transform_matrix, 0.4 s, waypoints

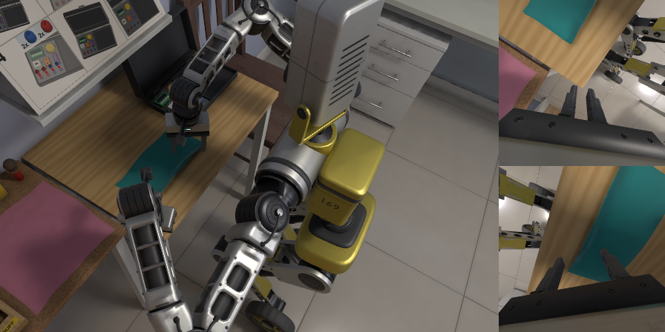R 344 71 54, -2 3 -100, 80 60 0, 68. L 269 322 82, 7 -19 -98, -94 -35 -1, 18. Base. Camera -42 586 939, 20 -52 -83, -87 -48 9
right matrix: -0.595 0.804 -0.024 0.344 0.803 0.595 0.030 0.071 0.039 -0.001 -0.999 0.054; gripper: 0.068
left matrix: 0.342 -0.937 0.075 0.269 -0.918 -0.350 -0.185 0.322 0.200 -0.006 -0.980 0.082; gripper: 0.018
base: 0.000 0.000 0.000

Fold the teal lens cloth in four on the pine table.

right matrix: -0.892 0.450 0.048 0.370 0.449 0.893 -0.027 0.098 -0.055 -0.003 -0.998 0.054
left matrix: 0.346 -0.936 0.072 0.269 -0.918 -0.353 -0.179 0.322 0.193 -0.005 -0.981 0.082
